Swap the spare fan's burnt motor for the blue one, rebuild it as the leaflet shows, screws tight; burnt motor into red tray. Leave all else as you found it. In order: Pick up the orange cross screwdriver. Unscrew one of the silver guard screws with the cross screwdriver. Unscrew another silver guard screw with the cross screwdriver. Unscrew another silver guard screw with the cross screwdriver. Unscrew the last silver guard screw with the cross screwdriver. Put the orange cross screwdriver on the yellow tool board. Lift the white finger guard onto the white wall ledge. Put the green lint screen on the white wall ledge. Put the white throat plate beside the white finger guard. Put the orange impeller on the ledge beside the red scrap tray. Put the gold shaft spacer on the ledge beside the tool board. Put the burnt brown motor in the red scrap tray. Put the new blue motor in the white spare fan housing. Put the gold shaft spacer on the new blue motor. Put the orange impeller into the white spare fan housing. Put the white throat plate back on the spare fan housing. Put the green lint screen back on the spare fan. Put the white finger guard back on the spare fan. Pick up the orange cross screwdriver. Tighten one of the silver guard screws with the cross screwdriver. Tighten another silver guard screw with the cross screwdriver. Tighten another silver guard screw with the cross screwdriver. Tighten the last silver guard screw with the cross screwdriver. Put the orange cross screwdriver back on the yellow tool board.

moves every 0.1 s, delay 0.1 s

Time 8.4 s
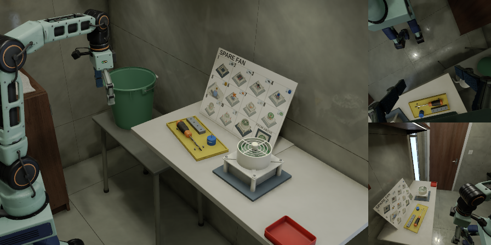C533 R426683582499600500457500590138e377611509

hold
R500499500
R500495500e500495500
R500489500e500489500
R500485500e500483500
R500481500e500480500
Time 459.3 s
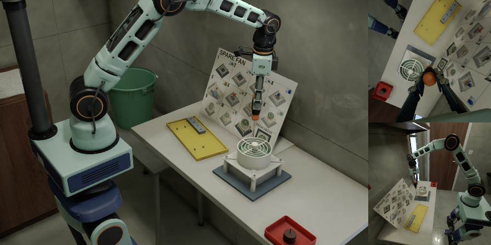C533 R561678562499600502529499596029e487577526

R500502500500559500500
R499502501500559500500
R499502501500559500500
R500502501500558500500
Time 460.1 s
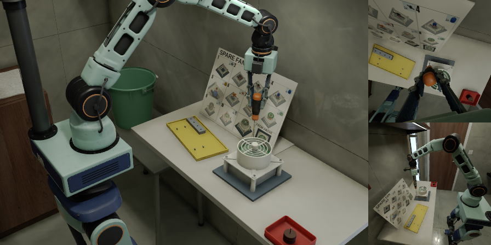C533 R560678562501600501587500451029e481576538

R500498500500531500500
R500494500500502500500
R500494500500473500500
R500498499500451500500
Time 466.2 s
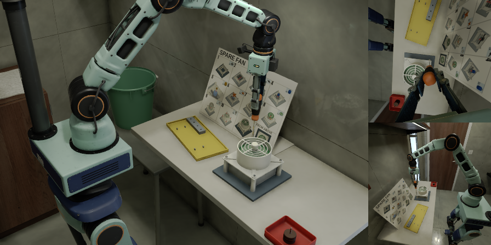C533 R560678562499600502558499581029e485577529

R500504501500560500500e494499510
R500504501500559500500
R500504501500560499500
R500504501500559499500
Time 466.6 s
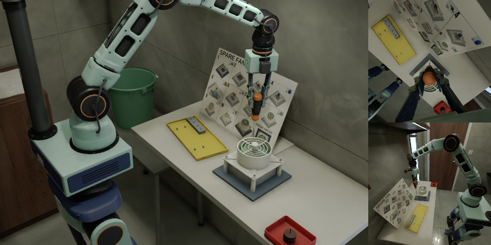C533 R560678562500600502600500504029e482576534

R500504501500560500500
R500504500500555500500
R500500500500531500500
R500497500500502500500
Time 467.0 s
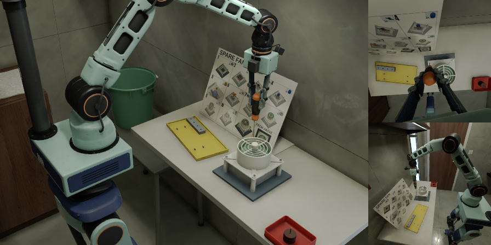C533 R560678562501600501568500427029e480577540

R500496500499473500500
R500497500500452499500
R500499500500444500500
R500500500500443500500
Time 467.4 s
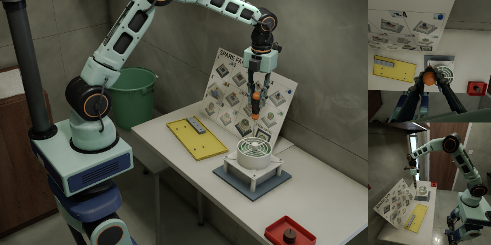C533 R560677562501600501588499452029e480576538

R501500500500443500500
R501499500500442500500e508500484
R500499500500441500500
R500500500500441500500
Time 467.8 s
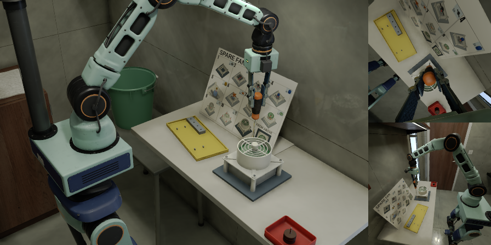C533 R560677562500600502593499537029e483576532

R500500500500442501500
R501500500500443501500
R501500500500442500500
R500500500500442500500
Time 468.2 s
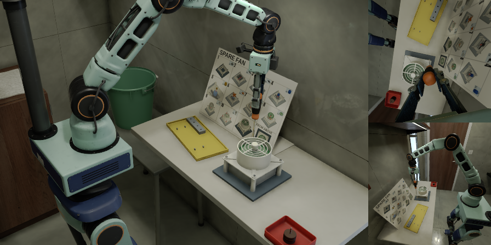C533 R561677562498600502530499595029e486576527

R499500501500442500500
R500500501500442500500
R500500500500442500500
R500500500500442500500e506504486
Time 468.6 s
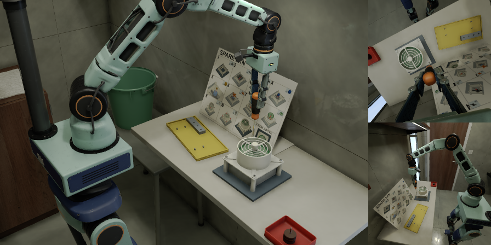C533 R561677562498600501445498583029e488577523

R499500500500442500500
R499500500500442500500
R500500500500442500500
R500500500500442500500
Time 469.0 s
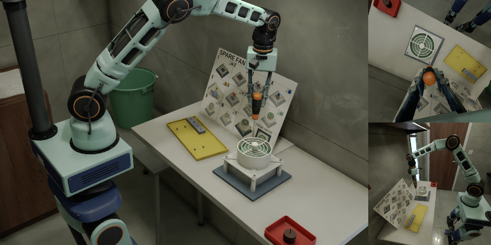C533 R560677562499600500400499509029e490579517

R499500500500442500500
R499500500500442500500
R500500500500443500500e507506484
R500500499500443500500
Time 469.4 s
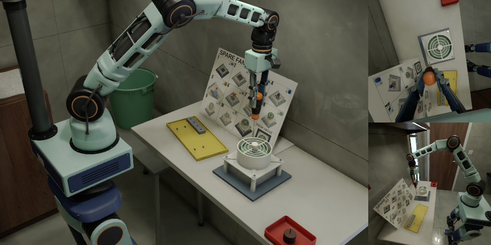C533 R560676562500600499430500428029e492580512

R500500499500442500500
R499500500500442500500
R500499500500442500500
R500500499500447500500
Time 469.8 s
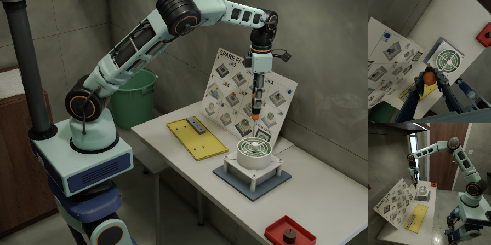C533 R560676562501600500511500401029e495583506

R500500500500467500500
R500500500500488500500
hold
hold
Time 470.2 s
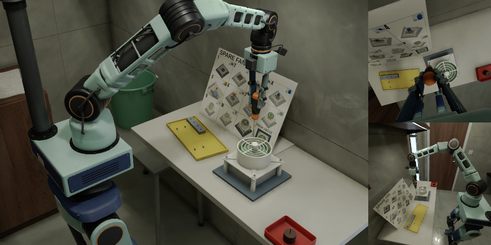C533 R560676562501600501559500419029e497585502

R500504500
R500507501500504500500
R500506500500524500500
R500504500500546500500
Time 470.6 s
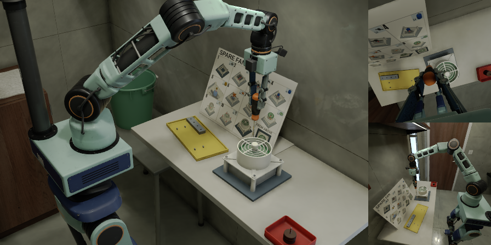C533 R560677562501600501557500418029e497586502

R500504500500556500500e495494512
R500504501499557500500
R500504501500557501500
R500504500500558500500
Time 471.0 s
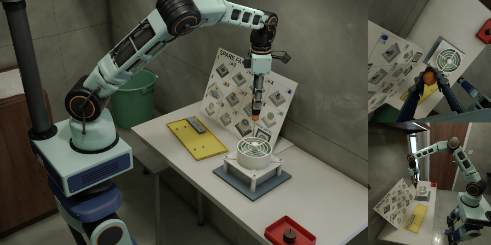C533 R560677562501600500485500401029e495583507

R500504500500558500500
R500504501500558500500
R501504501500558501500
R501504501500558501500
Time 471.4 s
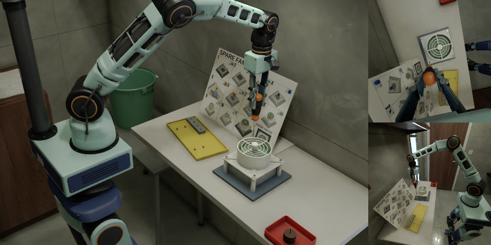C533 R560678562500600500414500448029e492580514

R500504500500558500500
R500504500500557500500
R500504500500559500500
R500504500500559500500e497498510
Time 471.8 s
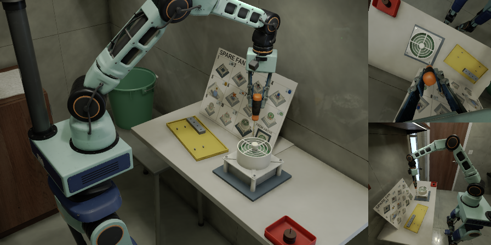C533 R560678562499600500405499531029e490579519

R500504500500558500500
R500504500500557501500
R500504501500558501500
R499504501500554500500
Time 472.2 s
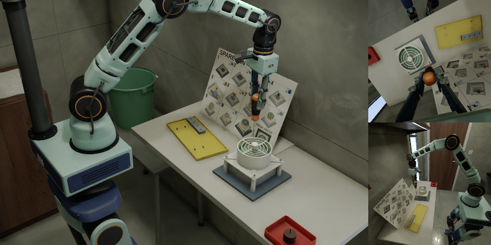C533 R561678562498600501464498593029e488578524

R499504501500534500500
hold
hold
R500504500501501500500
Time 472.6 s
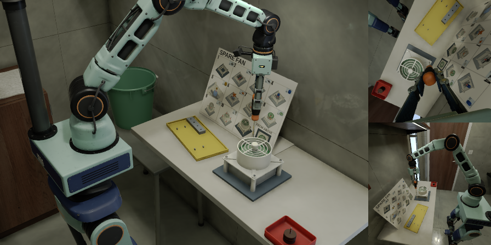C533 R561678562499600501514499599029e486577527

hold
hold
R500504501500521500500
R500504501500543500500
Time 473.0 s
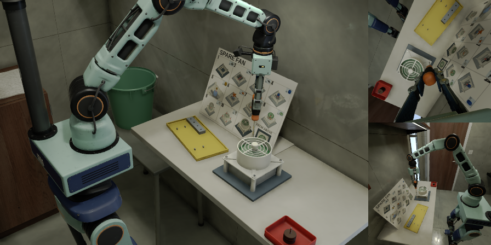C533 R561678562499600501515499599029e486577527

R500504500501550500500
R500504500501548500500
R500504501500530500500
hold
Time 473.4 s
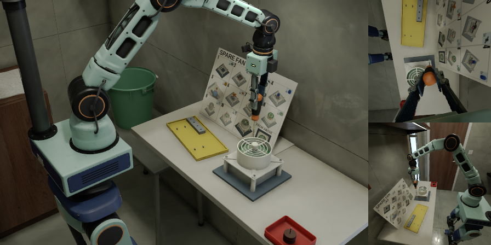C533 R560678562499600502573499569029e484576531

hold
R500504500501502500500
hold
R500504501500505500500
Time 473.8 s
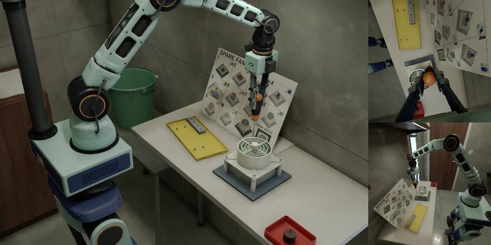C533 R560678562499600502579499562029e484576532

R500504501500521500500
R500504500500538500500
R500504500501546500500
R500504500500544500500e497500507
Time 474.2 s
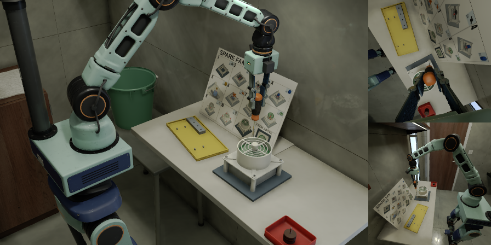C533 R560678562500600502593499537029e483576533

R500504501500529500500
hold
hold
hold
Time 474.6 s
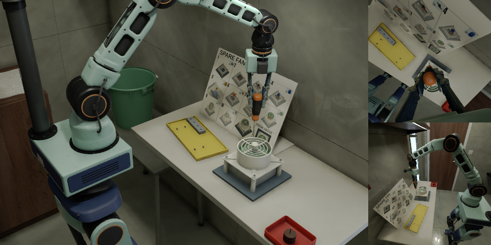C533 R560678562501600502600499498029e482576535

R500502500500496500500
R500500500500490500500
R500495500500491500500
R499489500500496500500
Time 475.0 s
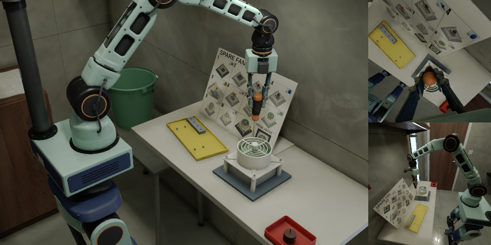C533 R560678562501600502600499505029e482576535

R497481502500496500500
R494477507500492500500
R483483519500485500500
R473492530500479500500
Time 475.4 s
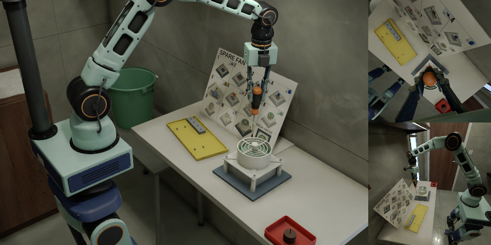C533 R559671563501600502599499515029e479574534

R467500537500474500500
R466505539500470500500
R465508539500467500500
R465509538500466500500
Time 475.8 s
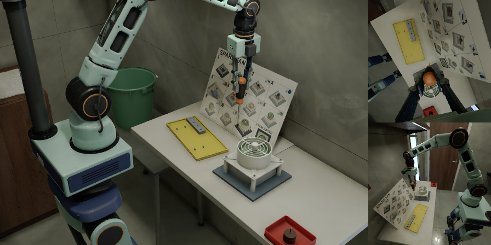C533 R546670578501600502586498551029e473570536

R465509538500465500500
R466508538500465500500
R465508539500465500500
R465508538500465500500
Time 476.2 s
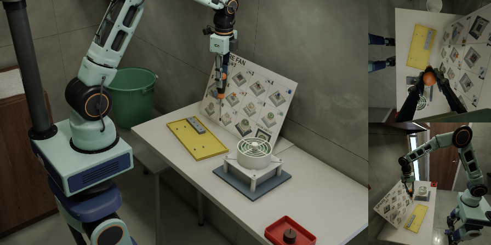C533 R530674595500600502548498588029e469570539

R466508538500466500500
R466508538501468500500
R466510537501471500500e502507513
R468513535500474500500
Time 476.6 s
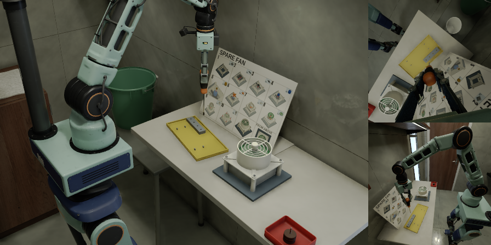C533 R514677612500600502497498600029e468571545

R476519527500479500500
R483524518500485500500
R493521508501493500500
R498514502
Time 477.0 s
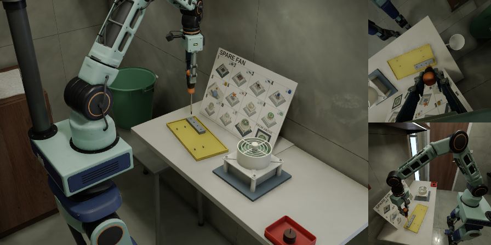C533 R503685624499600501465499594029e469576552

R500507499
R500502499500500500500
hold
hold
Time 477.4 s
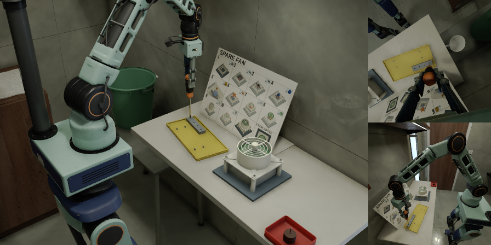C533 R503689624499600502463498593029e470577553

R500500500
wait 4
R502502501
R503504502
R502506501
R501507500
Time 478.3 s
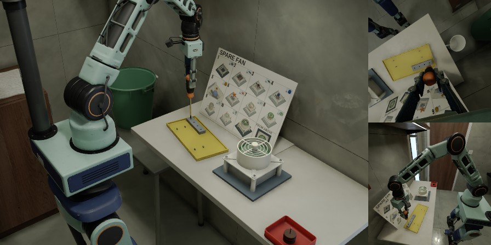C533 R503690625499600502464498593029e471578553

hold
hold
R500500500
hold
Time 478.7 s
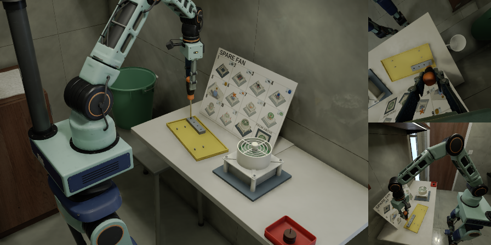C533 R504692625499600502464498593029e471578554

hold
R500502500
R500505500
R500505500
R500504500
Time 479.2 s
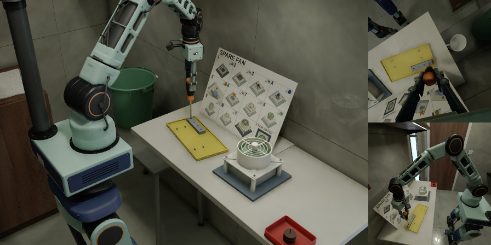C533 R504694625499600502464498593029e471579554

hold
hold
R500500500500500500527
hold
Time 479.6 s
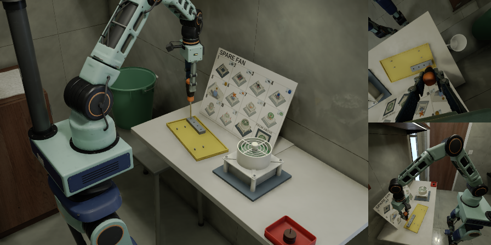C533 R503695625499600502464498593029e472579555

hold
hold
hold
hold
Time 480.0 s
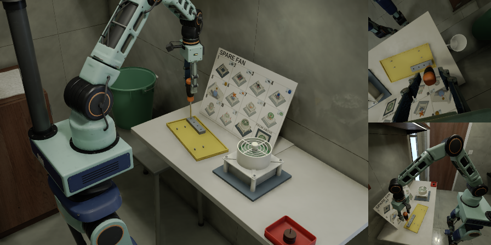C533 R503695625499600502464498593056e472579555

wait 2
R500501500500499499500
R500501500500495497500
R499500499501491495500
R498500499503485492500
R499501499505478490500
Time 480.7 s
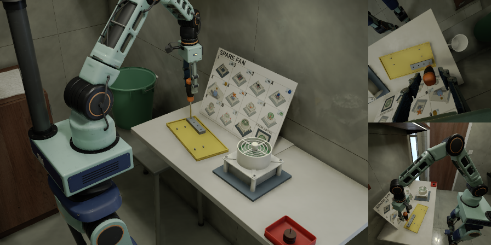C533 R503695625503600503457499590056e470578554

R499500499507474490500
R499500498509471490500
R500501498511470490500
R500501498512470491500
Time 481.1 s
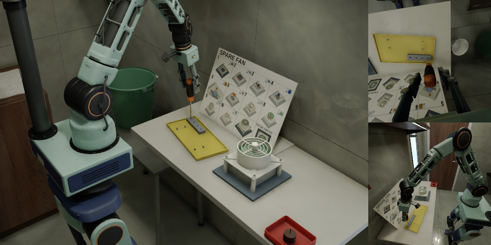C533 R503695624515597517426499567056e466572548

R500501498512471493500
R501502498512470495500
R502503498513470497500
R503502498514470498500e558527447
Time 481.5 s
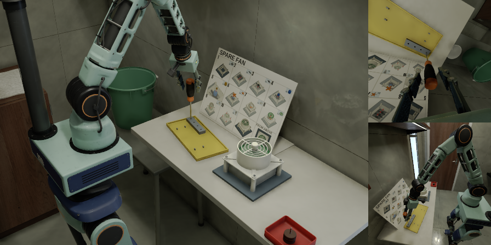C533 R503696623513590541404501528056e473570535

R503501498514471500500
R502501499513472502500
R503500500512475503500
R504501500511478503500
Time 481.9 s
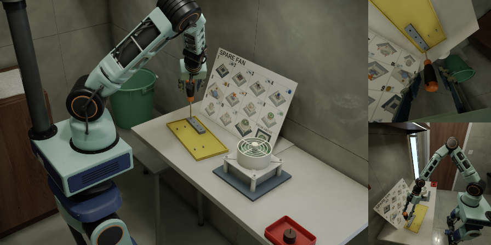C533 R504696623491580560401501484056e499587511

R503501500509483503500
R502501500506488503500
R500501500503494502500
hold
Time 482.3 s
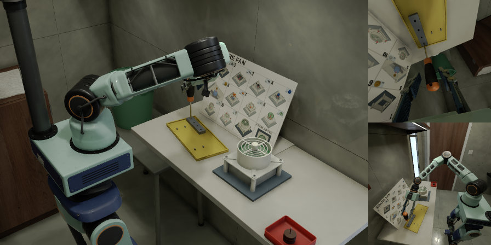C533 R506696622472570565409502459056e513611497

R499500500500500500500
hold
hold
hold
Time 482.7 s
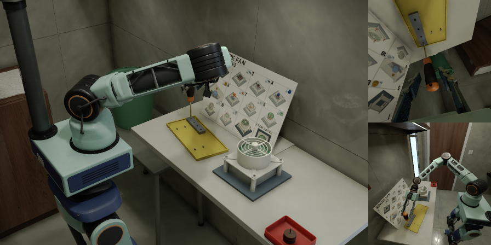C533 R505696622470570565409501458056e513613496

hold
R501500500500500500460
R501500500500500500460
R500500500500500500460
R499500500500500500460
R500500500500500500461
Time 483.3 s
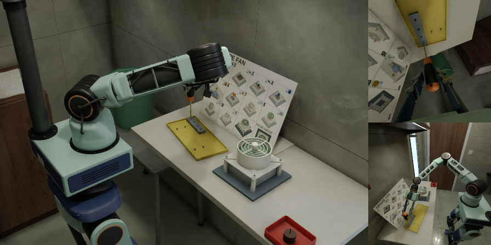C533 R505696622470570565409501457033e513613496

hold
hold
hold
R499491500
R499482499
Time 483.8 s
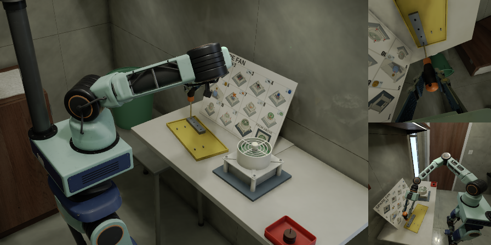C533 R505696622470570565409501457032e513613496

R497477498497500498500
R495479496493500497500
R490491492486499494500
R487504488479499490500
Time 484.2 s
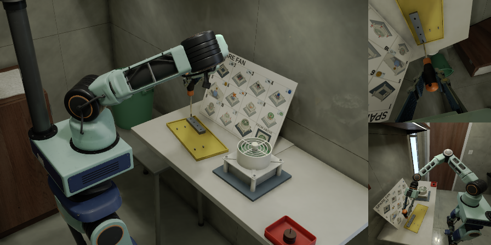C533 R504687621472574562409501458032e509603497

R486512486475500488500
R487514487474501488500
R491516489475500488500
R495518491474500488500
